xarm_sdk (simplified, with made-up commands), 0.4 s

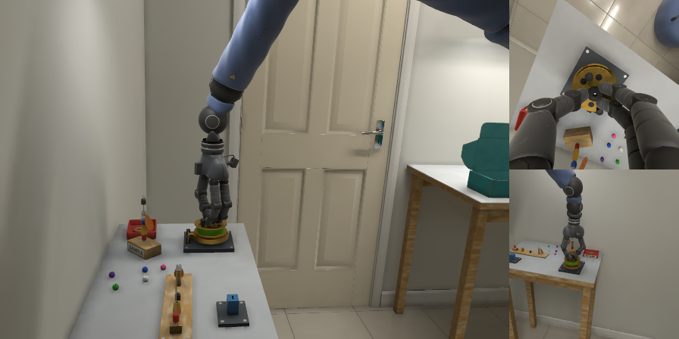R 667 -733 83, 0 0 -100, -24 97 0, 13, tips 0 -20 176, 15 16 178, -15 14 176. Base. Camera 1007 336 505, -39 -89 -25, -92 39 5
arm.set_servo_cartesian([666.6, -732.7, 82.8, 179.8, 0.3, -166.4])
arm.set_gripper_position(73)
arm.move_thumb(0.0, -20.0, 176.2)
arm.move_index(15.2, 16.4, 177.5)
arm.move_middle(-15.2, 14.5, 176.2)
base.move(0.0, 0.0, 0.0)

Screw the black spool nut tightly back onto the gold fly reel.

arm.set_servo_cartesian([664.1, -731.7, 82.9, 179.9, 0.1, -215.3])
arm.set_gripper_position(0)
arm.move_thumb(0.0, -3.3, 169.2)
arm.move_index(15.2, 4.6, 173.2)
arm.move_middle(-15.2, 8.7, 173.8)
base.move(0.0, 0.1, 0.0)
